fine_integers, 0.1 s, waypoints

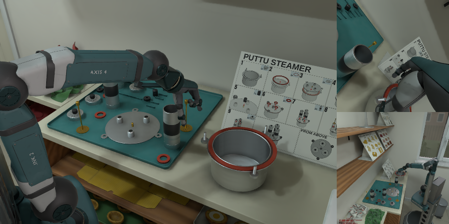R 495 77 186, 15 -22 -96, 88 48 3, 49, tips 15 3 125, 16 91 126, 6 44 73. Base. Camera 60 -690 781, 35 75 -56, 90 -43 -2
49539,7703,18640,14850,24814,-1565,4939,1536,267,12504,1551,9053,12603,636,4360,7305,0,0,0

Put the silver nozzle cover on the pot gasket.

45370,17482,17640,12151,25866,-68,5538,1529,-122,12417,1556,9478,12516,661,4364,7297,112,0,0
